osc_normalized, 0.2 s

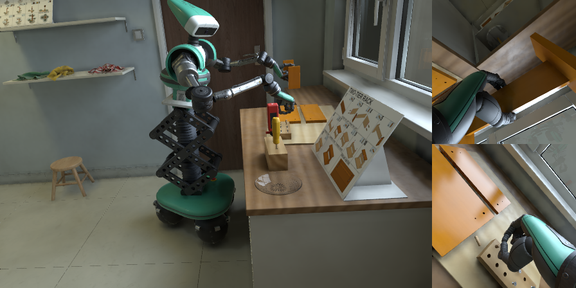R 565 -232 817, 0 -1 -100, 95 31 0, 0, tips 17 39 106, 19 51 108, 7 44 68, -10 42 60, -22 40 54. L 635 338 944, 99 15 1, -1 -1 100, 54, tips 15 -11 125, 24 -80 125, 6 -81 125, -10 -43 56, -22 -42 51. Base. Camera 501 -1820 1291, -18 92 -36, 98 16 -9

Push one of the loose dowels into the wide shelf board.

[0.007, -0.009, -0.015, 0.009, -0.004, 0.029, 0.99, 0.000, 0.000, 0.000, 0.000, 0.000, 0.000, 0.000, 0.000, 0.000, 0.000, 0.000, 0.000, 0.000, 0.000, 0.000, 0.000, 0.000, 0.000, 0.000, 0.000, 0.000, 0.19, 0.000, 0.000, 0.000, 0.000, 0.000, 0.000, 0.000, 0.000, 0.000, 0.000, 0.000, 0.000, 0.000, 0.000, 0.000, 0.000, 0.000, 0.000]
